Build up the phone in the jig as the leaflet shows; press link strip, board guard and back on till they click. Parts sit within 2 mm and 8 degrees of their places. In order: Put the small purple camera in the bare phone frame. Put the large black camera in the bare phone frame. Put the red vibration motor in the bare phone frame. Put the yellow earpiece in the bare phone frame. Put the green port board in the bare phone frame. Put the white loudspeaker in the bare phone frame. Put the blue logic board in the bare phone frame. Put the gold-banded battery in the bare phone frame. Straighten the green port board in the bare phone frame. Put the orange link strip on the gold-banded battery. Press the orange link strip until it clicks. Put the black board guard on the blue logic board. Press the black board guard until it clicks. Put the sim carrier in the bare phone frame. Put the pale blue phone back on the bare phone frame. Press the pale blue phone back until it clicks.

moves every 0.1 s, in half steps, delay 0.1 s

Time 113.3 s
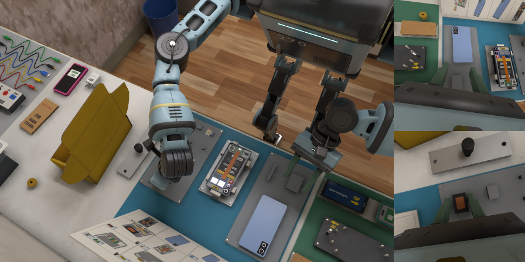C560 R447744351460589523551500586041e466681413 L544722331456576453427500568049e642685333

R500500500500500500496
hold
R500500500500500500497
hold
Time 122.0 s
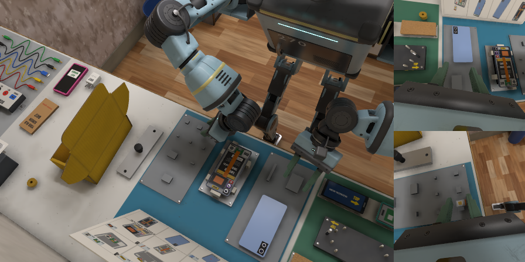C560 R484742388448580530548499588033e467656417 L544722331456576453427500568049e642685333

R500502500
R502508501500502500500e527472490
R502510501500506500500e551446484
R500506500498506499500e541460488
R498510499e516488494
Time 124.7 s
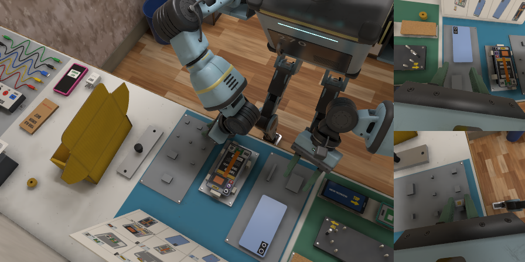C560 R484745388448580531551500586025e475650414 L544722331456576453427500568049e642685333

R489468491500484500500
R470470475498472499500e469494525
R459484466500466500500e451522526
R466508473500472500500e460534515
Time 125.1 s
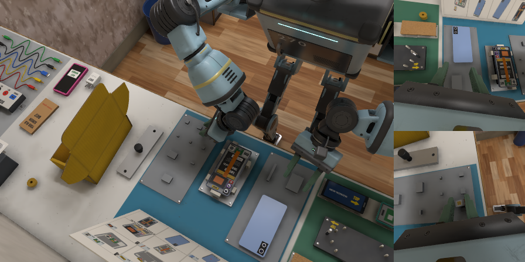C560 R481740386445580524540500592024e472647417 L544722331456576453427500568049e642685333

R482522485500482500500e473536505
R494518493e482534501
R499510497e488522501
R500504500
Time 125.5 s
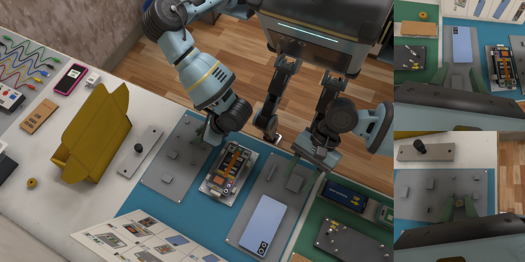C560 R476743382442580516526499596024e465655419 L544722331456576453427500568049e642685333

hold
hold
hold
R502504501
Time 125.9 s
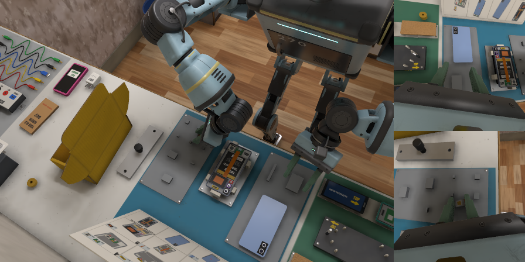C560 R476743382442580516526500596024e464656419 L544722331456576453427500568049e642685333

R502508501
R500510500
R500506500500498500509
R500504500
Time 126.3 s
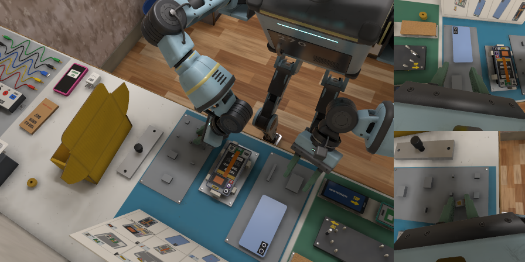C560 R476745382442580516526499596024e464657419 L544722331456576453427500568049e642685333

hold
hold
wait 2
R500492500500494500500
R501484498499484502497e488496512
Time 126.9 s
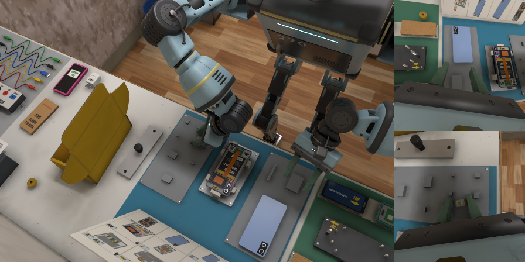C560 R476745382442580516526499597033e464657419 L544722331456576453427500568049e642685333

R501486498500470500500e481500518
R499494497500458500500e471510524
R499498497500448500500
R501498498500444500500e461516537
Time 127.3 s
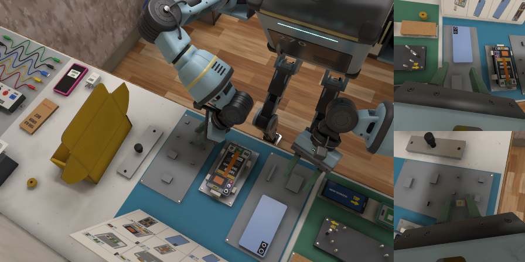C560 R476743381440580503504500600030e460657422 L544722331456576453427500568049e642685333

R502494496498444499500
R501496498498444499500
R502494496499444502500
R503496497500444500500e465500552
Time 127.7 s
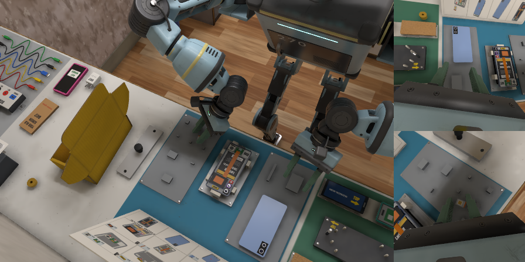C560 R477742381445580477462501592030e453658431 L544722331456576453427500568049e642685333

R503496499500442500500e457512564
R504498502500444500500e454524571
R504500502500444500500e456530577
R504500502500444500500e461534581
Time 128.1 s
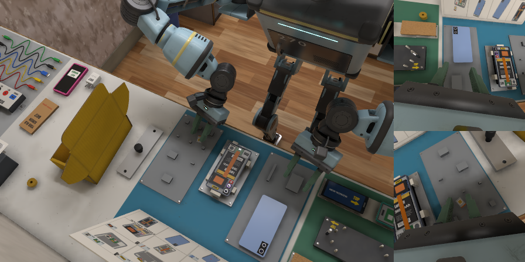C560 R478741380460580456426501568030e444661444 L544722331456576453427500568049e642685333

R504498502500448500500
R503502503500456500500e481522560
R503500503499468502500e485522546
R503504503500480500500
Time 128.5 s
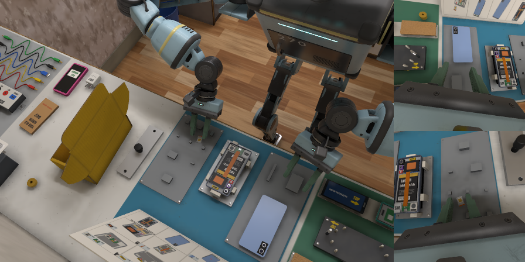C560 R478741381480580444406501535030e438666460 L544722331456576453427500568049e642685333

R501506503500490500500
R501510503
hold
R500502500
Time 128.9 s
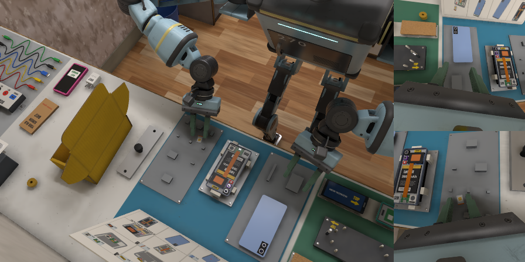C560 R479742381485580442403500525030e436668464 L544722331456576453427500568049e642685333

hold
hold
R500502500500500500497
R500508500500498500500
R498510499500496500497
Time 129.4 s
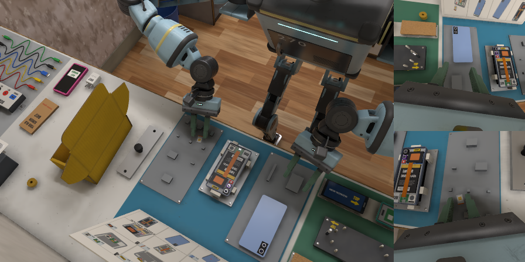C560 R479743381485580442403500525027e436669463 L544722331456576453427500568049e642685333

R498512499500498500497
R500510500
R500508500
R500504500
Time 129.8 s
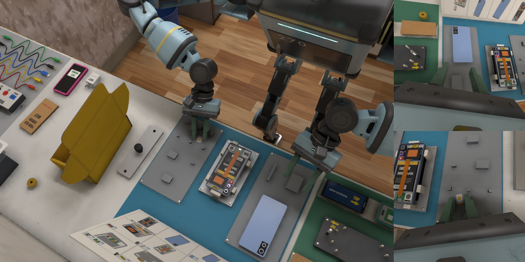C560 R479745381486580442403501524024e436670463 L544722331456576453427500568049e642685333

hold
R500502500
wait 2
R500502500500500500497
hold
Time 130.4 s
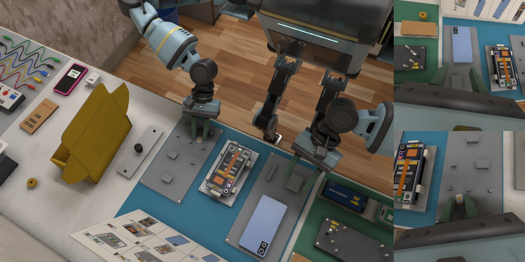C560 R479746381486580442403500524024e436671463 L544722331456576453427500568049e642685333

R500502500500500500497
hold
R500502500500500500497
hold
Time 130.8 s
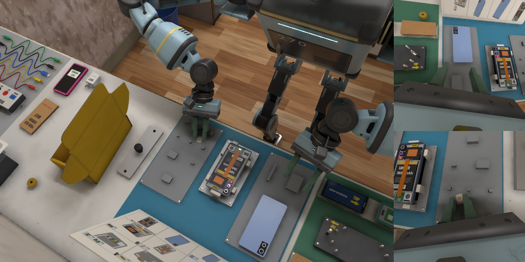C560 R479746381486580441403500524016e436671463 L544722331456576453427500568049e642685333

R498502499502500501497
hold
R500494500500502500500
R500478500
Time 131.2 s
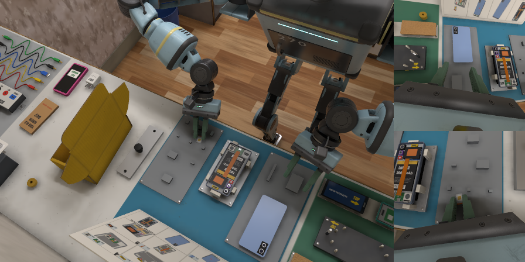C560 R479746381485580442403500524016e436671463 L544722331456576453427500568049e642685333

R507458499500504500500
R522444495500508500500
R543446487500512500500
R565464479500514500500e530466415
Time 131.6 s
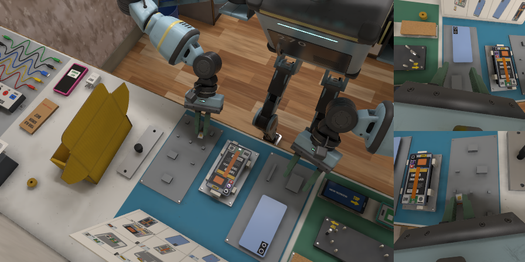C560 R482736381483580442404500529015e437667462 L544722331456576453427500568049e642685333

R581484478501514498500e541474396
R586494476500514500500e552488387
R585500477500516500500e560496389
R588500476500514500500e569502393
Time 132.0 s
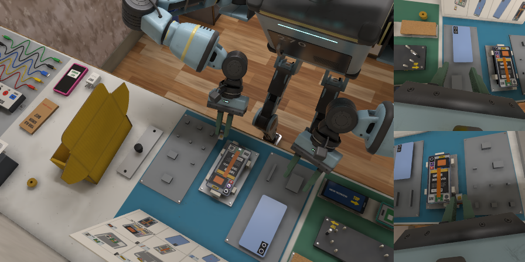C560 R499733376476580445408500539015e445662441 L544722331456576453427500568049e642685333

R583504477501514498500e569508406
R573510481501512498500e565508424
R555516486500508500500
R532522493500506500500
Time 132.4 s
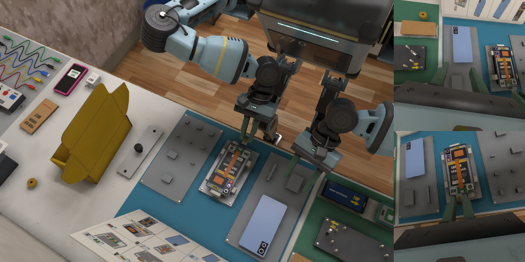C560 R516734371471580448412500548015e460663420 L544722331456576453427500568049e642685333

R513522495
R503516497500502500500
R500510500
hold
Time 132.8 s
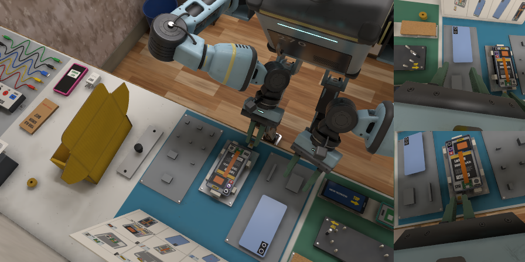C560 R519738370470580449414500551015e465666415 L544722331456576453427500568049e642685333

hold
hold
R498504499
R497506497
R497506497
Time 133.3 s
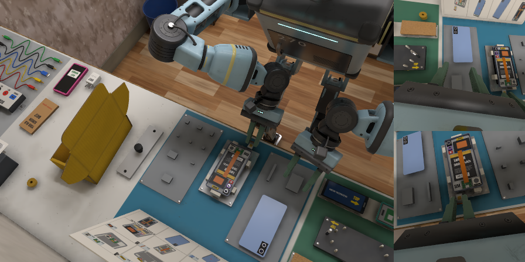C560 R519739370470580449414500550015e465667415 L544722331456576453427500568049e642685333

R497504497
R497504497
R497502497
R499500497
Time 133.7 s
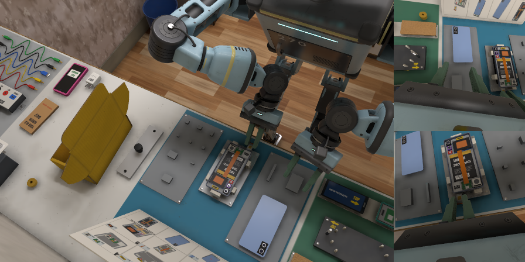C560 R518740370470580449414500550015e465668415 L544722331456576453427500568049e642685333

hold
hold
R502500501499498502500
R503498503
R501498503
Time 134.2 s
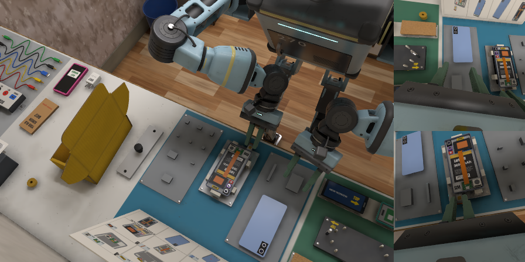C560 R518740370470580448413499550015e465668415 L544722331456576453427500568049e642685333

R498500499
R497500497
hold
hold
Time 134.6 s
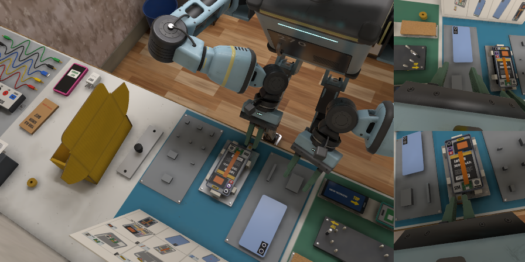C560 R518739369470580448413499550015e465668415 L544722331456576453427500568049e642685333

hold
R499500497
hold
R498500495500498500500
R495500491
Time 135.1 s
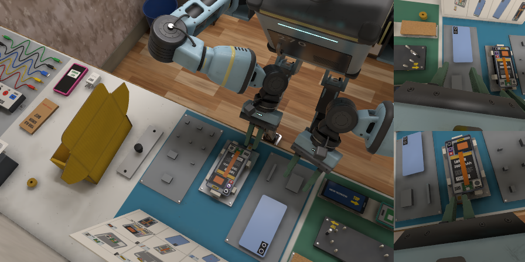C560 R518739369470580448413499550015e465668415 L544722331456576453427500568049e642685333

R493500490
R493500490
R495500491
R496500494
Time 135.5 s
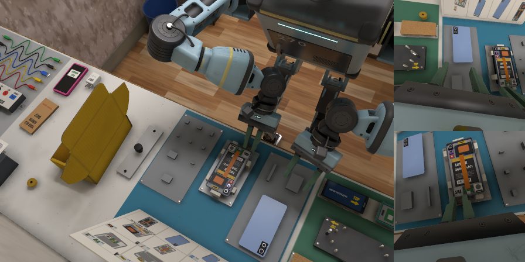C560 R517739367470580448413499549015e464668416 L544722331456576453427500568049e642685333

R497500497
R497500497
hold
R500500500
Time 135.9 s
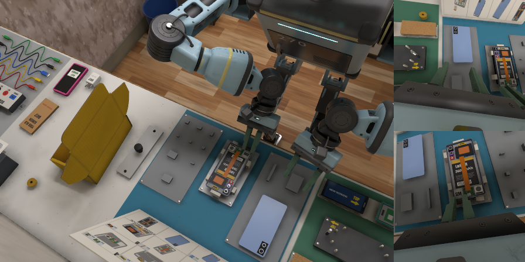C560 R516739366470580448413499549015e464668416 L544722331456576453427500568049e642685333

hold
R500500500500500500507
hold
hold
hold
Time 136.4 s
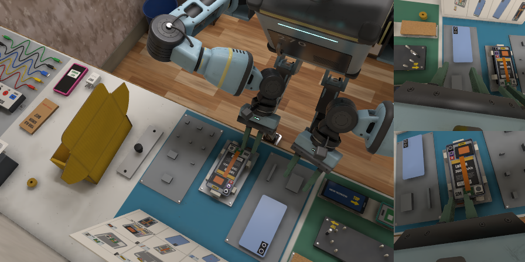C560 R516739366470580448413499549022e464668416 L544722331456576453427500568049e642685333

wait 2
R506504511e506496496
R512506521
R513510524
R512514521500500500484
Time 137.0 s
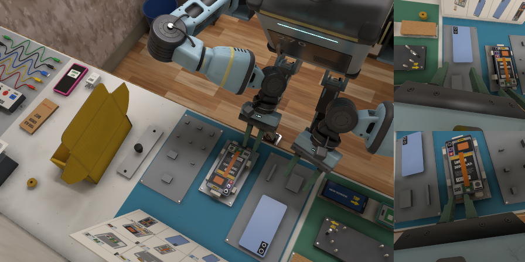C560 R518740369470580448413500549022e465667415 L544722331456576453427500568049e642685333

R508514512
R503510503
R499504497
R498500495
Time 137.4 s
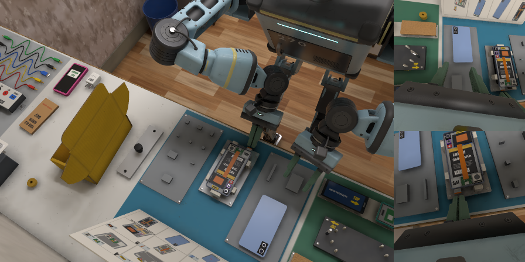C560 R519743371470580448413499549003e466670414 L544722331456576453427500568049e642685333

R496500494
R494500493
R495500491
R495498491
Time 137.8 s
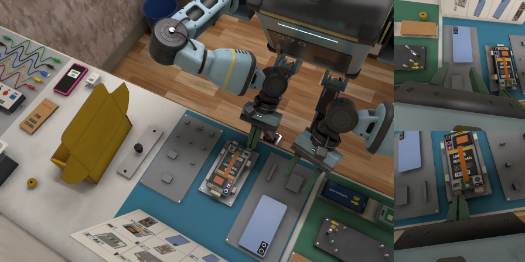C560 R518743370470580448413499549003e465670415 L544722331456576453427500568049e642685333

R495498491
R494500493
R496500494
hold
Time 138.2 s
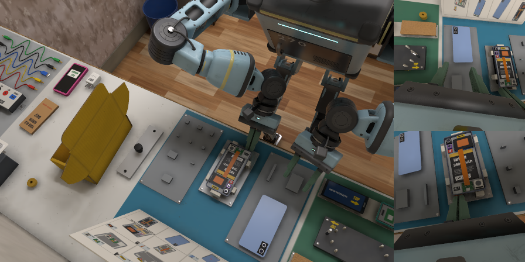C560 R517743368470580448413500549003e465670415 L544722331456576453427500568049e642685333

hold
R504496506 L487506485500498500500
R509492515 L472512470500494500534
R507478514e501480503 L456520456500490500500e456504495
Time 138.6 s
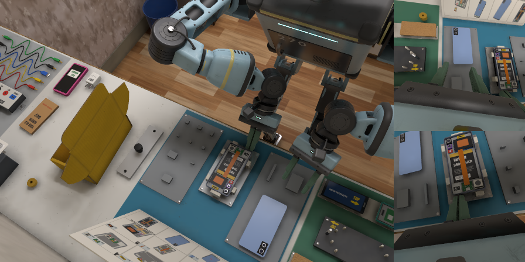C560 R518742369470580448413500549003e465670415 L542723329456576452426500568049e641685333

R497464507500498500540e492470512 L446524445500486500500
R473456505498494499540e472466533 L437526436499484502500
R450456508497492501540e453464555 L435534435500482500500
R429462511497492501540 L443538443498482499500
